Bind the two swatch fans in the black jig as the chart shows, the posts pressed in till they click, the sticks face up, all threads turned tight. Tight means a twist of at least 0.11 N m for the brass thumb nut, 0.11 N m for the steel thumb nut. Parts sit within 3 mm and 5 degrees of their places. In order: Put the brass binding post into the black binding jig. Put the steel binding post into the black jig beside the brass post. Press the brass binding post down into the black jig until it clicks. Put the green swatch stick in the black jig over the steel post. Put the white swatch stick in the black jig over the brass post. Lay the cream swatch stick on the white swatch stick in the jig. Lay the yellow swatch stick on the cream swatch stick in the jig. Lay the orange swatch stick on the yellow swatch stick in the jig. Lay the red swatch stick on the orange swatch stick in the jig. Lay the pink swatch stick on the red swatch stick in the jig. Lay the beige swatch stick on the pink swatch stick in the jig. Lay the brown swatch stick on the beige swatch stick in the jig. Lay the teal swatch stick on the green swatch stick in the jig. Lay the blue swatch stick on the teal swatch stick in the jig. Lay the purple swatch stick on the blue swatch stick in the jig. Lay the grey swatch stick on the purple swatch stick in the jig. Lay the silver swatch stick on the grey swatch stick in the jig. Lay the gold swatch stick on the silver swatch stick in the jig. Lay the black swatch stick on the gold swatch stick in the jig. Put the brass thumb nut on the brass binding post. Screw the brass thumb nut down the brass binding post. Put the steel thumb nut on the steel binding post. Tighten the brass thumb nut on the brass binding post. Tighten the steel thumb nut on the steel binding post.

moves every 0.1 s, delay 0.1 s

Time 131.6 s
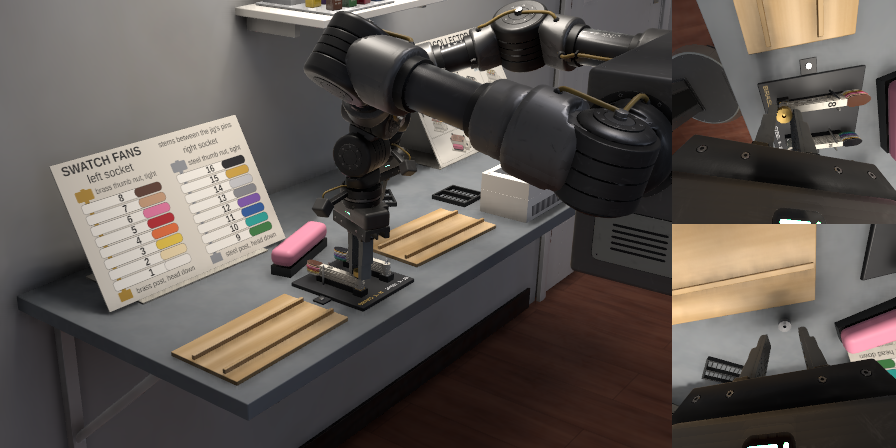C522 R514675694484598513437500422040e582585683 L510675625500600500461500592020e505571573

L499500500500560500500e499501499
L500500500500560500500e499501499
L500500500500561500500e500500500
L500500500500561500500e500500500
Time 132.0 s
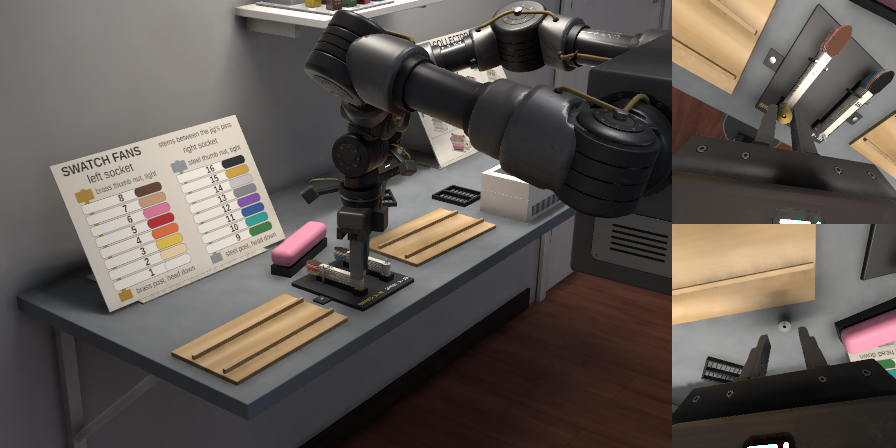C522 R514675694484598513437500422040e582585683 L509675625500600500549500587020e505571573

L500500499500560500500e500500500
L500500499500561500500e500500500
L500500499500561501500e500500500
L500500500500560501500e500500500
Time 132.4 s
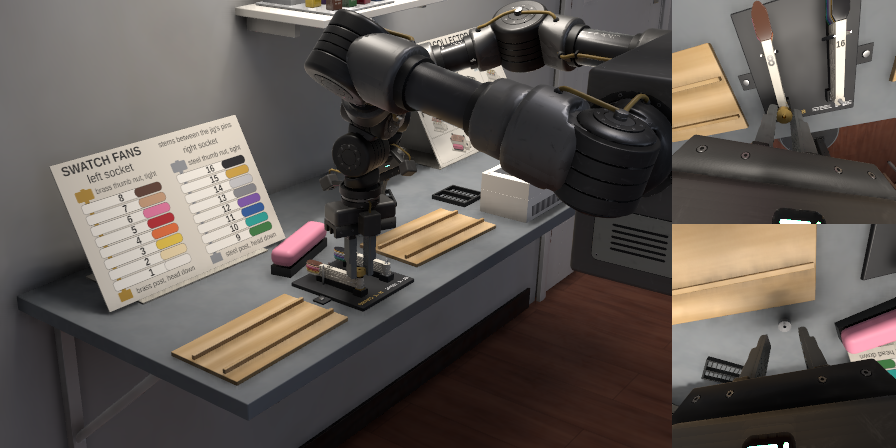C522 R514675694484598513437500422040e582585683 L510675625500600500597500524020e505571573

L499500500500561500500e500500500
L499500500499561500500e501499501
L499500500499561500500e500500500
L499500500500560500500e499503500
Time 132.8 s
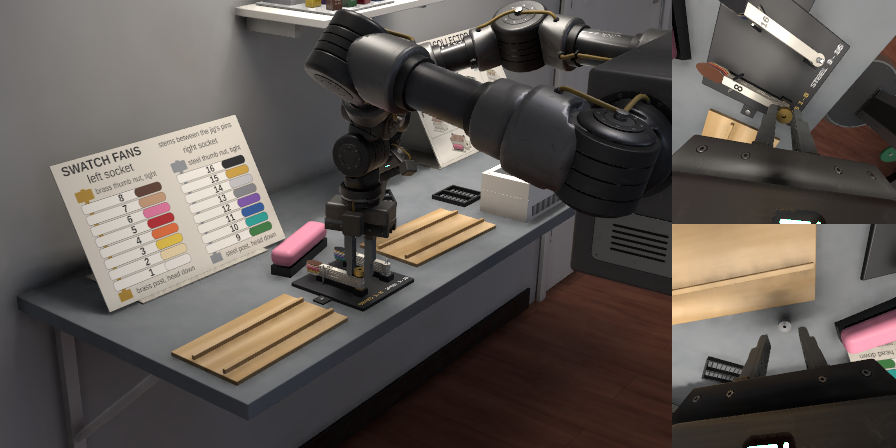C522 R514675694484598513437500422040e582585683 L509675625500600500589500454020e505571573

L500500500500560500500
L500500500500560500500e501500501
L500500500500561500500
L500500500500556500509
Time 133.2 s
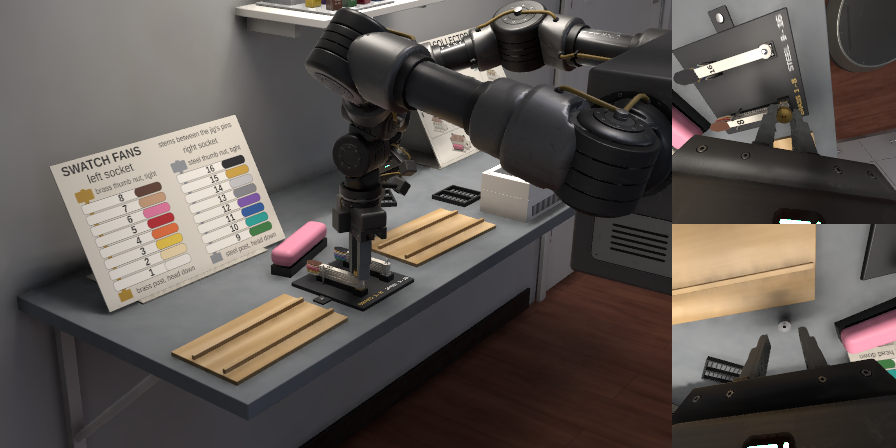C522 R514675694484598513437500422040e582585682 L509675625500600500528500404020e505570574

L500500500500527500500
L500500500500492500500
L500500500500462500500
L500500500500447500500
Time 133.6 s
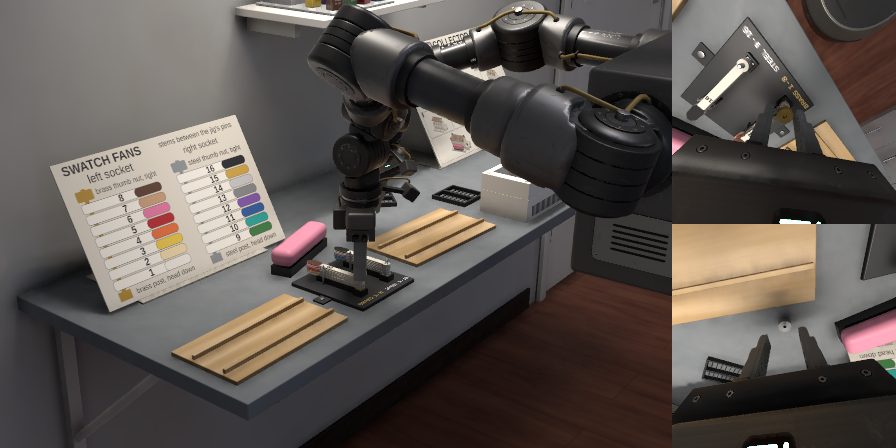C522 R514675694484598513437500422040e582585683 L509675625500600500513500401029e505570573

L500500500500440500500
L500500499500438500500
L500500500500438501500
L500500500500438501500
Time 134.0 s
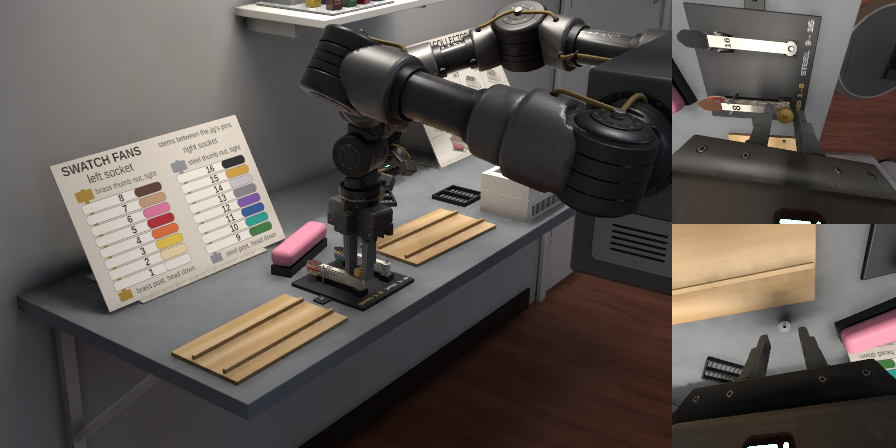C522 R514675694484598513437500422040e582585683 L509675625500600500575500434029e503575572

L500500500500438500500
L500500500501439500500
L501500500501439500500e497511497
L500500500500438501500e498504499
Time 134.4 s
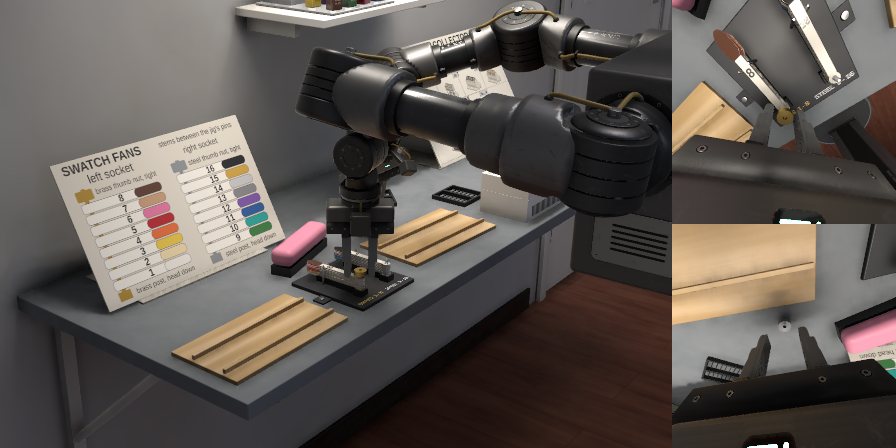C522 R514675694484598513437500422040e582585683 L509675625500600500599500511029e501581570

L500499499500438500500e500498500
L500500500500438500500e501499501
L500500500500439500500e500500500
L500500500500438500500e500501500
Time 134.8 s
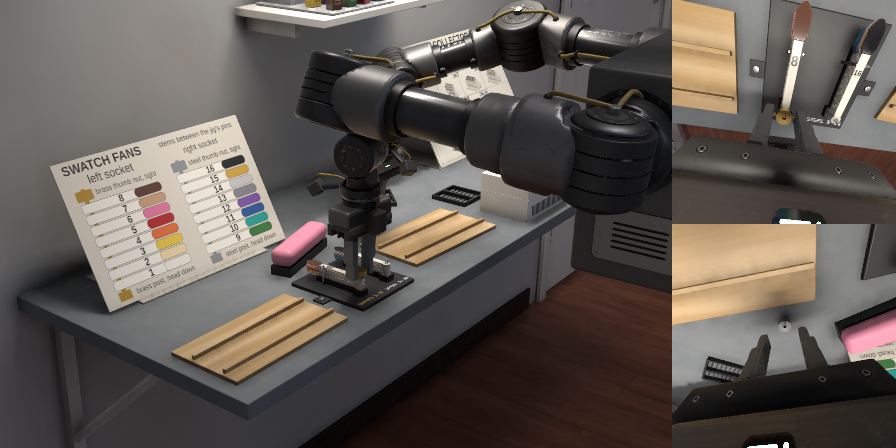C522 R514675694484598513437500422040e582585682 L509675625500600500559500581029e500582570

L500499500500438500500e500498500
L501500500500438500500e501500501
L501500500500438500500e501499501
L500500500500438500500e500502500
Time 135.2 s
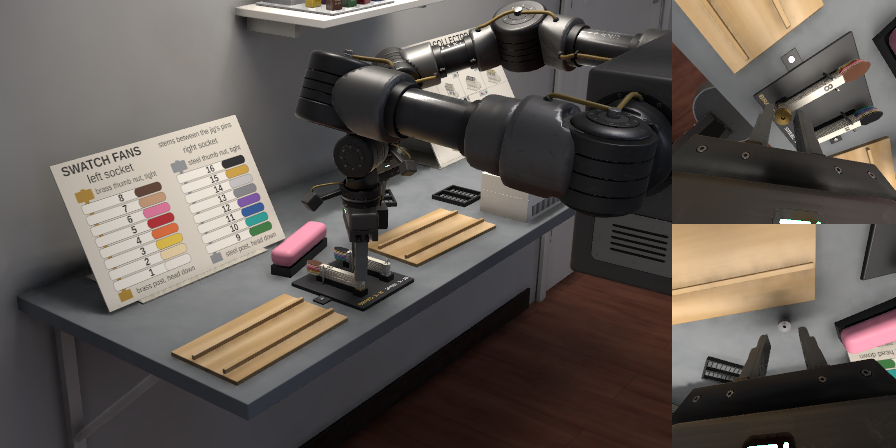C522 R514675694484598513437500422040e582585683 L509675625500600500469500595029e500582570

L500500499500439500500e499500499
L500500499500438500500e500500500
L500499500500438500500e500499500
L500499500500438500500e500498500
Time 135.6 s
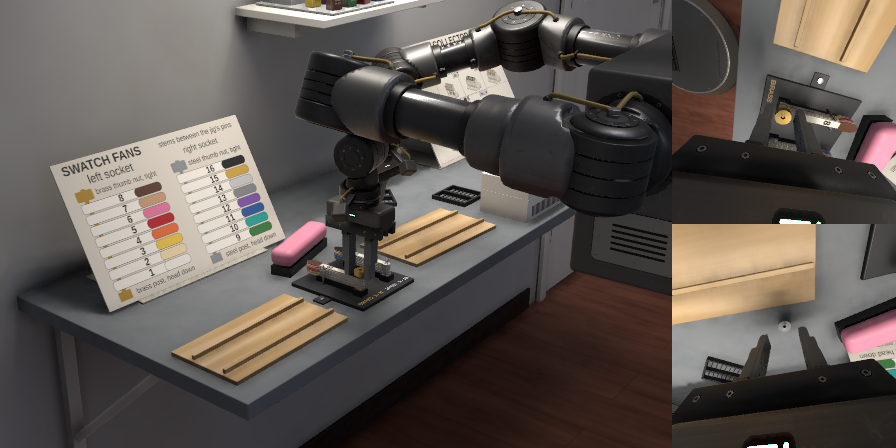C522 R514675694484598513437500422040e582585683 L509675625500600500409500542029e500582570

L500500500500438500500
L500500500500439500500e500500500
L500501500500439500500
L500499500500442501500e498504499
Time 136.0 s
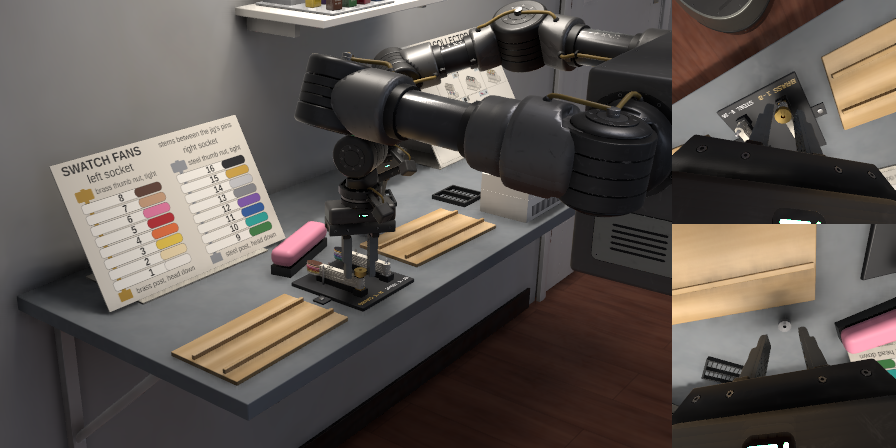C522 R514675694484598513437500422040e582585683 L509675625500600500408500461029e500582570

L501500500500461500500
L501500500500483500500
L500500500500497500500
hold
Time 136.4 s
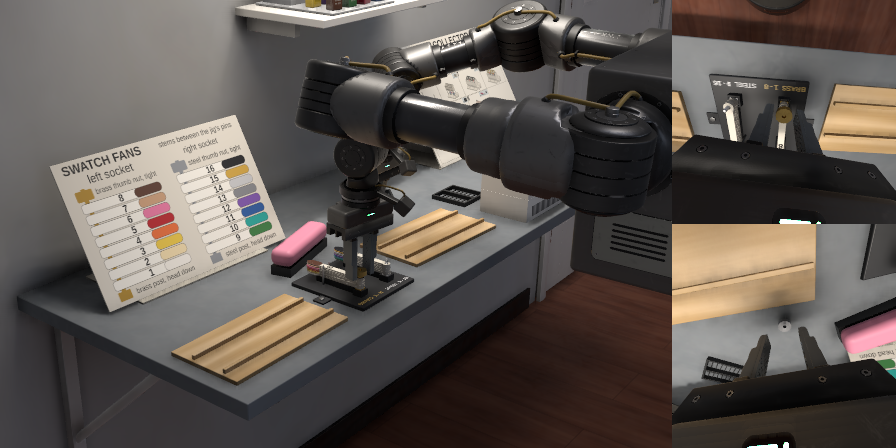C522 R514675694484598513437500422040e582585683 L509675625500600500427500432029e500584569

L500500500
R500503500 L500500499500507500489
R498510501 L500500499500518500500
R497517501 L500500500500533500500
R496520502 L501500500500547500500e502488502
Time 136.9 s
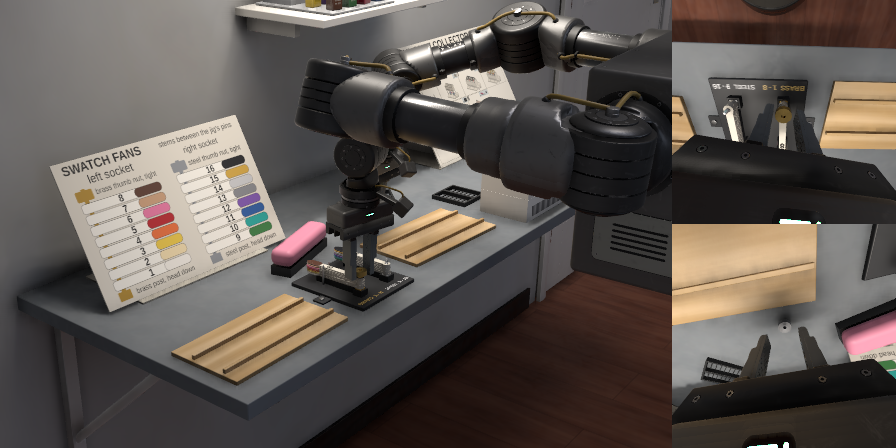C522 R514676695484598513437500422040e582586682 L509675625499600500421499439029e500584569

R497519502501500501500 L500500500500557500500
R498516502 L500500500500561500500
R498511501500500501460 L500500500500562500497e507484506
R499505501500500500500 L499500500500561500500
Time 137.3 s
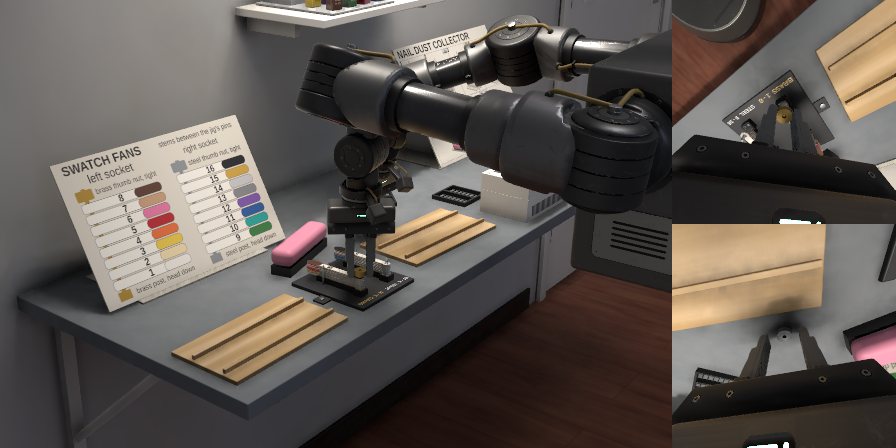C522 R513684695484598513437500422040e580591680 L510675625500600500400500505020e501579570

L499500500500562500500
R500500500 L499500500500561501500
L499500500500562501500
L499500500500561501500
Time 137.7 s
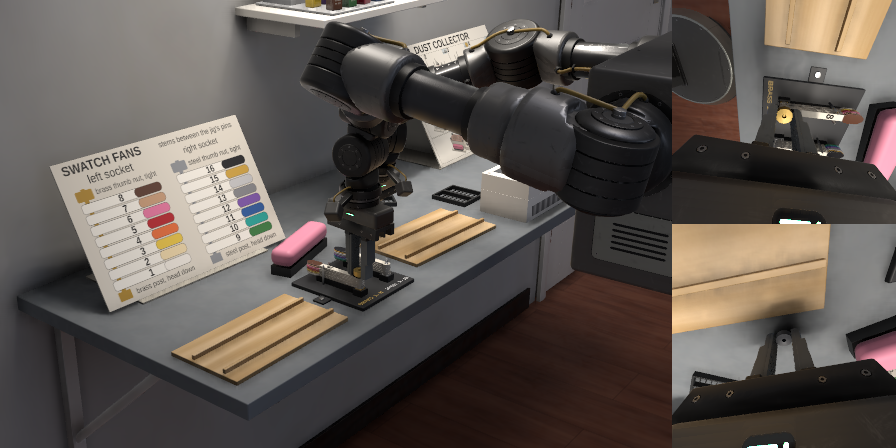C522 R512685695484598513437500422021e580593680 L510675625500600500436500577020e503573572

L500500500500562500500e502496501
L500500500500562500500e501500501
L500500500500562500500e499501499
L500500500500562500500e499500499
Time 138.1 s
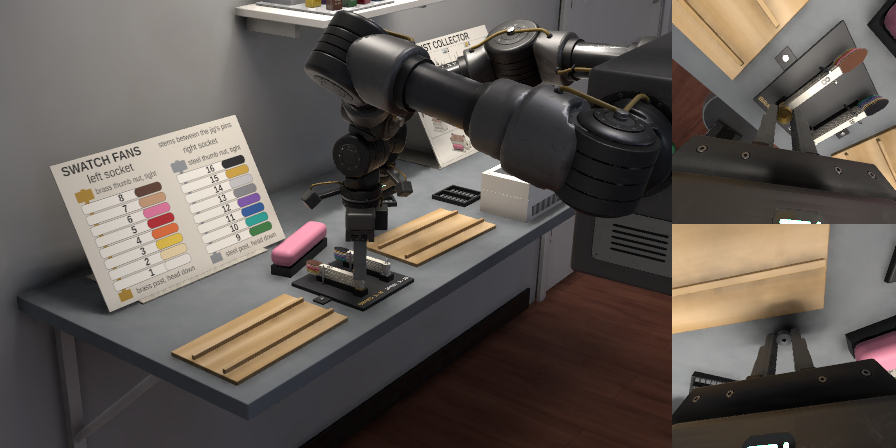C522 R512685695484598513437500422020e580593680 L509675625500600500513500599020e505571573

R500498500501493499500 L500500500500562500500e500500500
R501495499503482497500 L500500499500562500500e500500500
R502488498505466495500e501480501 L500500499500562500500e501498501
R504481496508452494500e503472504 L499500499500562500500e500500500
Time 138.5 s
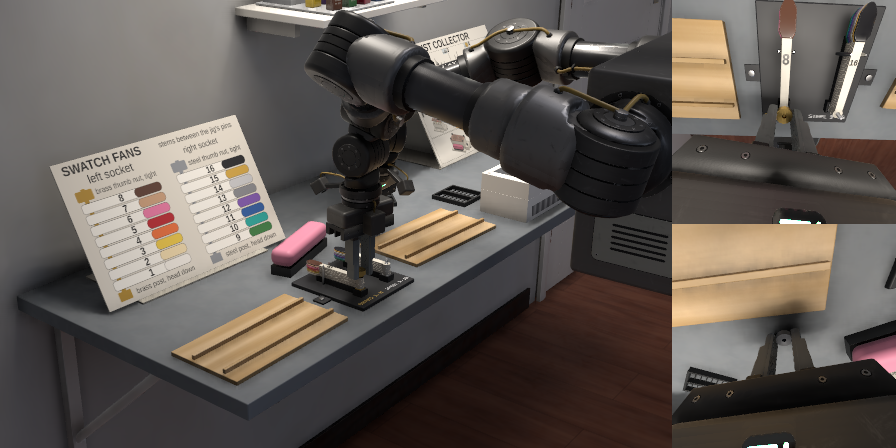C522 R512685695484598513445502416020e580592680 L509675625500600500582500557020e505571573

R508475493509445493500e507468507 L499500499500561501500e500503501
R513471488510444492500e509466507 L499500500500561501500e500502501
R516470485509446491500e511468508 L500500500500561500500e501500501
R517470483509446491500 L500500500500562500500e500500500
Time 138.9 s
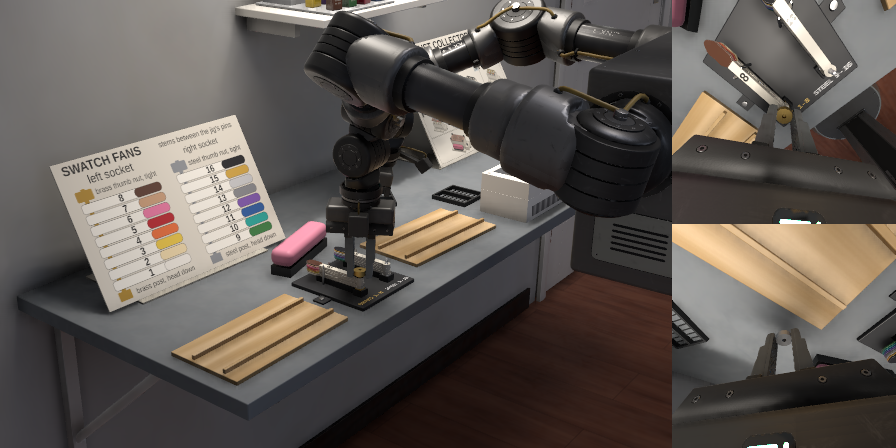C522 R515676693483598513511515402020e582580682 L509675625500600500598500478020e505571573

R518471482509447491500e511470505 L499500500500562500500e500500500
R518471481509446490500e511469502 L499500500500563500500e501499501
R519471481509446490500 L500500500500562500500
R519472482509447490500e511472500 L500500500500561500500
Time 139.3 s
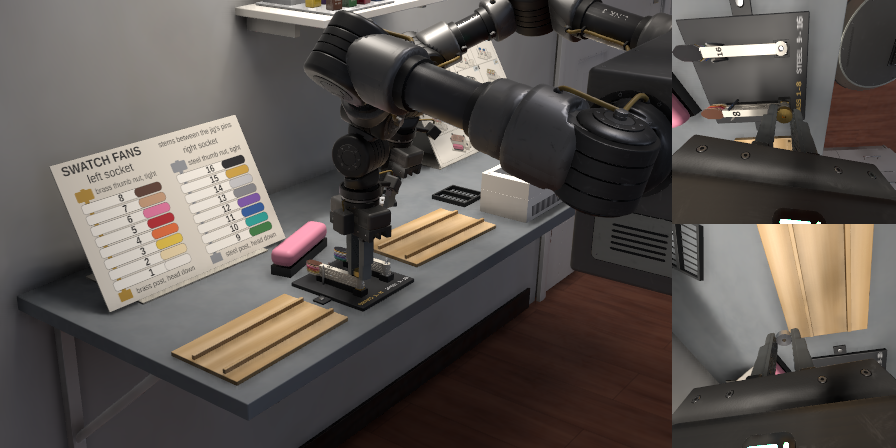C522 R522664686485598515575521437020e587567684 L509675625500600500549500413020e505571573

R521472483508447490500 L500500500500543501509
R523473485508447490500 L500500500500511501500
R525477489508448490500 L500500500500476500500
R525482491507450489500e514481503 L500500500500453500500
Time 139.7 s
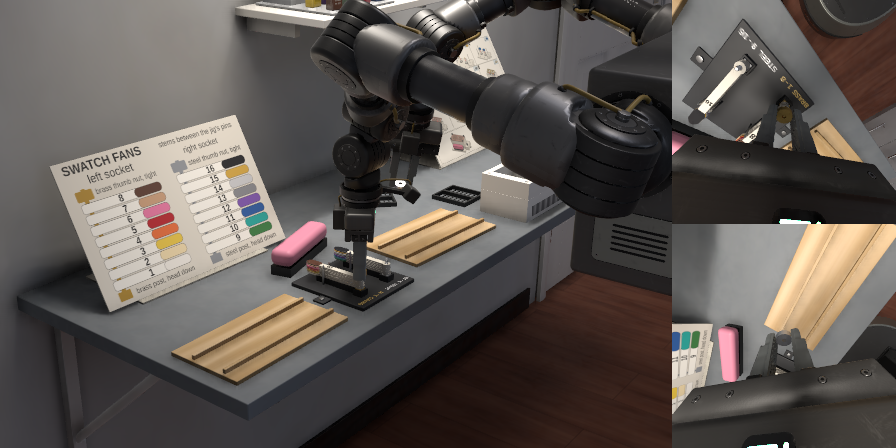C522 R531652679486598516598512513020e593553684 L509675625499600500500500400029e506568574

R524486495507451489500 L500500499500442500500
R522490498507452489500 L500500500500439500500
R522493501506453489500e511492504 L500500500500438500500
R522495502506454488500e511496506 L500500500500438500500
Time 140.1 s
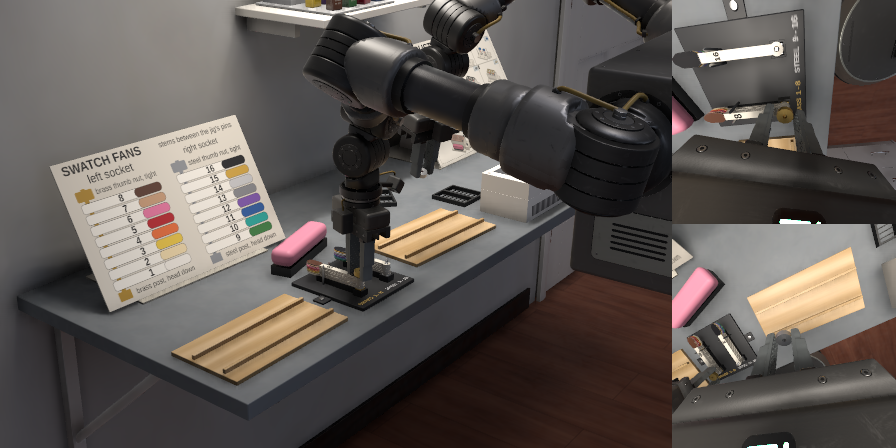C522 R541647677489598518569495572020e598547685 L509675625500600500569500428029e503574572

R523497504505453488500e512497507 L500500500500438500500
R524499506505452488500e513499509 L500500500500438501500
R523501508504453488500e513500509 L500500500500438501500
R522502509504453488500e512500507 L501500500501438501500
